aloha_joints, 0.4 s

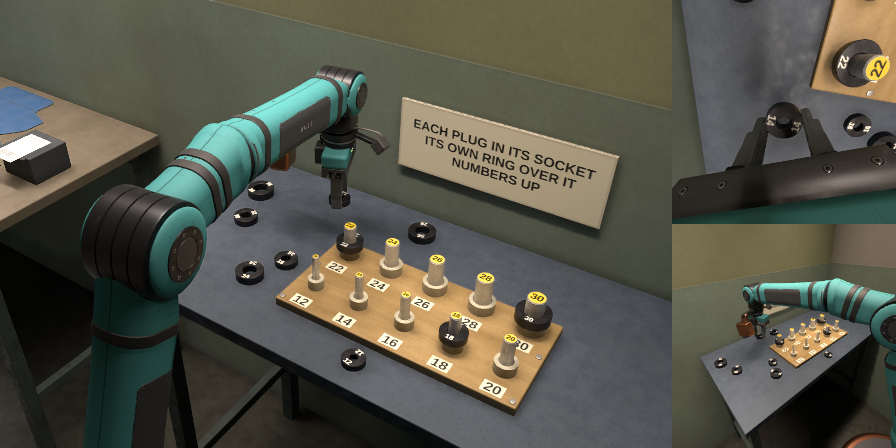R joints -5 16 82 0 81 -104, 822 68 69, 0 0 -100, -94 -33 0, 42. Camera -194 -516 830, 71 41 -58, 50 -86 0
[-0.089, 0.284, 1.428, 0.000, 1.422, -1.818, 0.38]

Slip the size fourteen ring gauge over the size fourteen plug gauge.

[-0.010, 0.144, 1.541, 0.002, 1.449, -1.944, 0.33]
